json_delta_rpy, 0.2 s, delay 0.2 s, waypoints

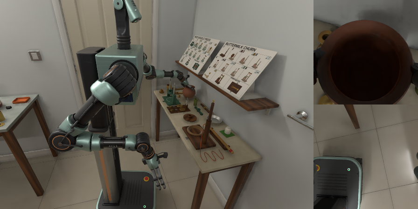R 242 -248 50, 37 3 -93, 9 -100 0, 126, tips 0 -75 146, 12 74 147, -12 74 147. L 565 732 129, 60 35 -72, 50 -86 0, 97, tips 0 56 146, 12 -55 147, -12 -62 147. Base. Camera 207 -792 758, 1 88 -48, 100 0 3

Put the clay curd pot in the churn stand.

{"right": {"position": {"x": -1.4, "y": -1.1, "z": 0.3}, "rotation": {"roll": 0.1, "pitch": -0.5, "yaw": 0.3}, "thumb": {"thumb_x": 0.0, "thumb_y": 0.1, "thumb_z": 0.0}, "index": {"index_x": 0.0, "index_y": -0.1, "index_z": 0.0}, "middle": {"middle_x": 0.0, "middle_y": -0.1, "middle_z": 0.0}}, "left": {"position": {"x": -20.0, "y": -40.0, "z": 40.0}, "rotation": {"roll": 0.2, "pitch": 0.2, "yaw": -0.1}, "grip": 0.65, "thumb": {"thumb_x": 0.0, "thumb_y": -35.9, "thumb_z": -3.3}, "index": {"index_x": 0.0, "index_y": 32.8, "index_z": -2.8}, "middle": {"middle_x": 0.0, "middle_y": 32.8, "middle_z": 0.3}}, "base": {"forward": 0.0, "left": 0.2, "turn_left": 0.0}}
